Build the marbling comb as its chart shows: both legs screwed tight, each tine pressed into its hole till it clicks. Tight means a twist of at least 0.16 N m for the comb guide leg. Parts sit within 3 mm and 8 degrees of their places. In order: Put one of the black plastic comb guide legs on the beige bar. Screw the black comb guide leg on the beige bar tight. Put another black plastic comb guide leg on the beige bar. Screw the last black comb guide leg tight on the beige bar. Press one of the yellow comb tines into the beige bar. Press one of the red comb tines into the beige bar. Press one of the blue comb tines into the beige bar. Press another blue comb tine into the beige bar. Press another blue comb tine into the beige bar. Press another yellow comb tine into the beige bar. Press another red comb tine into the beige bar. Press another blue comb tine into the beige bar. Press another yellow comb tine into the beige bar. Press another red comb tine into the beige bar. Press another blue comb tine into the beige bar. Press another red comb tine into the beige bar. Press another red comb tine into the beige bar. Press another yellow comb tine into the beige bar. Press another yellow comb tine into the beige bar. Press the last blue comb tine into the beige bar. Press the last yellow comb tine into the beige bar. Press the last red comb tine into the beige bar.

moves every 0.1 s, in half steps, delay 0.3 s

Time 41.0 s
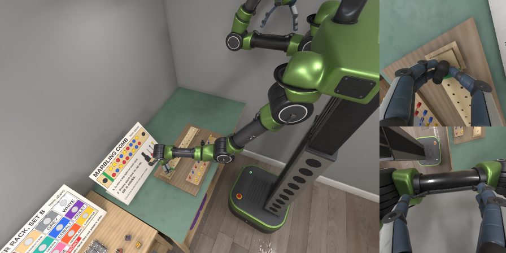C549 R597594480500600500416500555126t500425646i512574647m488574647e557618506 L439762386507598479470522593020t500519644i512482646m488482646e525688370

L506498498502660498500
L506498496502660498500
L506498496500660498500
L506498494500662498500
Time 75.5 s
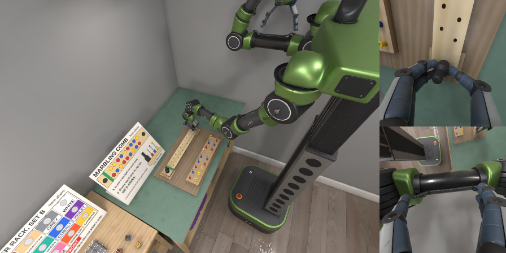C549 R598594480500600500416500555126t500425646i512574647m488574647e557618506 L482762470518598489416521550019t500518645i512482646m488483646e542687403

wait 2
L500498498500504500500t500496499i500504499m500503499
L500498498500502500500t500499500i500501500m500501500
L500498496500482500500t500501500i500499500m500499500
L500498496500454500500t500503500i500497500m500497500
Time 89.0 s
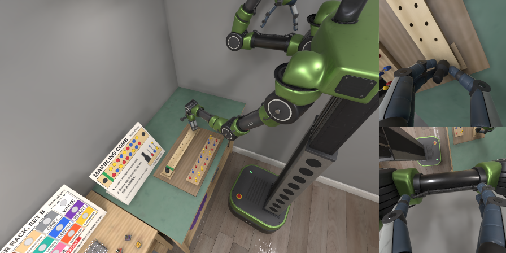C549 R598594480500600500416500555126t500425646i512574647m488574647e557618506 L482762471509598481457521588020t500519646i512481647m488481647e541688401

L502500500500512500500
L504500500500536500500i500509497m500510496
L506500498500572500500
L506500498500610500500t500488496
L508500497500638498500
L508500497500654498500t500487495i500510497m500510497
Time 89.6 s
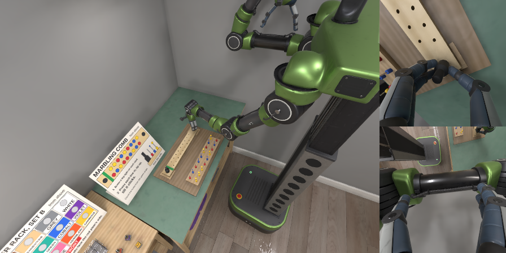C549 R598594480500600500416500555126t500425646i512574647m488574647e557618506 L482762471506598480471521593019t500518645i512482647m488482647e541687402

L508500495502660498500
L506500496502662498500
L506498494502662498500m500511496
L504498494500662498500
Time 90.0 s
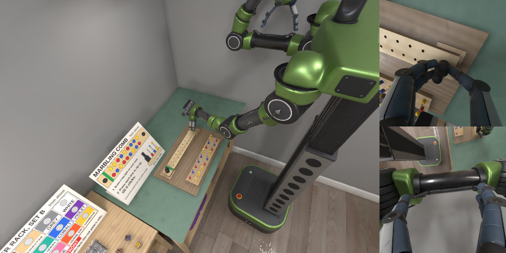C549 R598594480500600500416500555126t500425646i512574647m488574647e557618506 L483762471489598481546522586018t500518645i512482646m488482647e538685403

L501498492500662498500
L501498492498662498500
L501498492498662498500
L499498492496660498500
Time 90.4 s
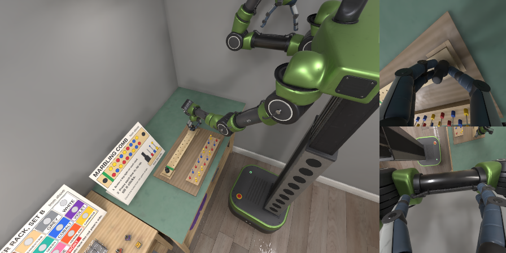C549 R598594480500600500416500555126t500425646i512574647m488574647e557618506 L483762470478598497596522519018t500518645i512482647m488482647e535682407

L499498492496660500500
L498498494496662500500
L498498494498662500500
L496498496498662500500
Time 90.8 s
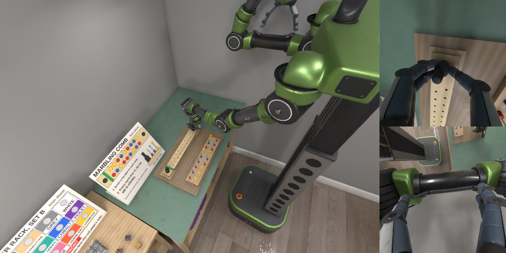C549 R598594480500600500416500555126t500425646i512574647m488574647e557618506 L483762469484598514576522438018t500518645i512482646m488482647e534679410

L496498498498662502500
L496498498498662502500
L498498500498662504500
L498498502498664504500
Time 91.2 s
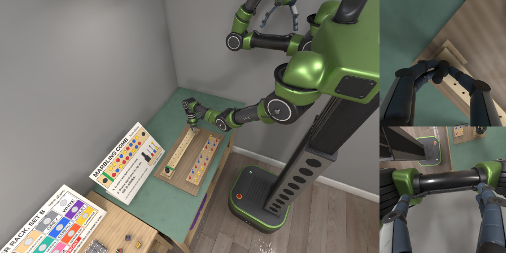C549 R597594480500600500416500555126t500425646i512574647m488574647e557618506 L482762469499598522511522403018t500518645i512482646m488482646e535679410

L500498502500664504500
L500498504500664504500
L500500504500662502500
L500498504500662504500
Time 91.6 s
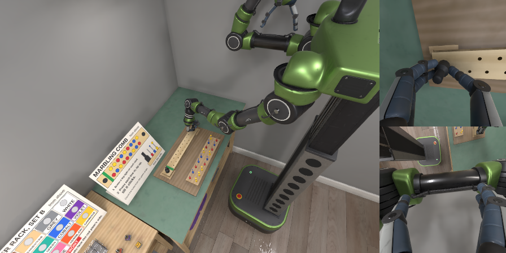C549 R597594480500600500416500555126t500425646i512574647m488574647e557618506 L482762470518598514425522438018t500518645i512483646m488483646e539684407

L502498504502648502500
L502498504502626504500
L502498502502590502500
L502498502502552502500
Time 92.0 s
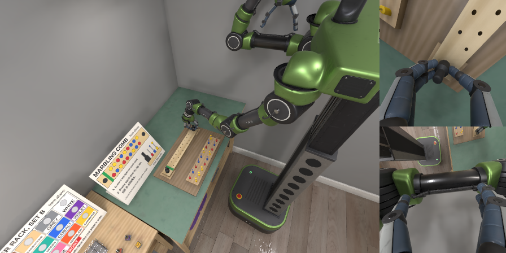C549 R598594480500600500416500555126t500425646i512574647m488574647e557618506 L482762470521598495404522518018t500518645i512483646m488483646e541687404

L500498500
hold
L500498500502502500500
hold
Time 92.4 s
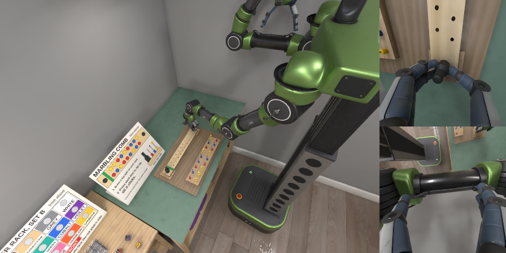C549 R598594480500600500416500555126t500425646i512574647m488574647e557618506 L482762470517598488418521553018t500518645i512483646m488483646e542688402

hold
L502498498500502500500t500490497i500508498m500507498
Lt500497499i500503499m500503499
L502498498500482500500t500501500i500499500m500499500
L500498496500454500500t500502500i500498500m500498500
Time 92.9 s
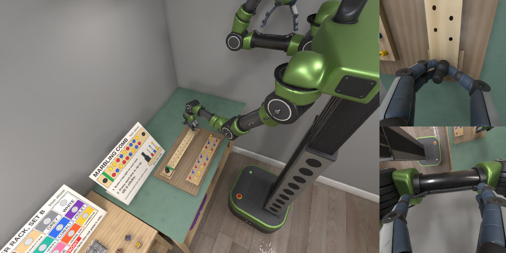C549 R598594480500600500416500555126t500425646i512574647m488574647e557618506 L482762470517598488419521555018t500518645i512482647m488483646e542688402

L500498494500416500500t500503500i500497500m500497500
L502498494500384500500t500504500i500496500m500496500
L502498494500364500500t500505500i500495500m500496500
L502498494500354502500t500505500
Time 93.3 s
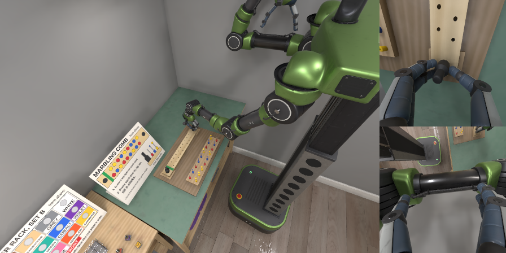C549 R598594480500600500416500555126t500425646i512574647m488574647e557618506 L482762470520598492410521538023t500521645i512480647m488480647e542687403

L500498494500350502500t500503500i500498500m500498500
L502498494498350502500t500501500
L502498494498350502500t500499500
L504496494498350502500
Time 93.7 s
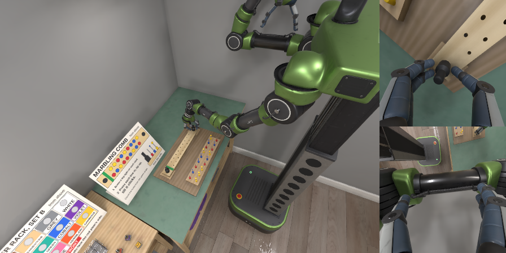C549 R598594480500600500416500555126t500425646i512574647m488574647e557618506 L482762470520598508409522465033t500526645i512475647m488476647e541685405

L506496494498350500500
L506496496500350500500
L506498496500350500500
L506498498498350498500
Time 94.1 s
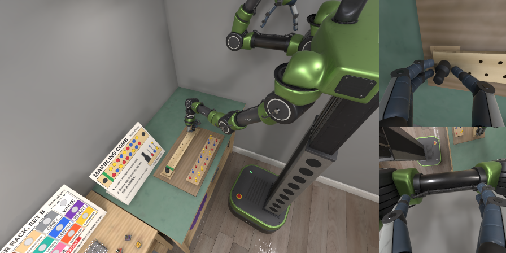C549 R598594480500600500416500555126t500425646i512574647m488574647e557618506 L482762470508598520464522409033t500526645i512475647m488476647e538682409

L506498498498350498500
L506496500500350498500
L506498500500350498500
L504498500500350498500
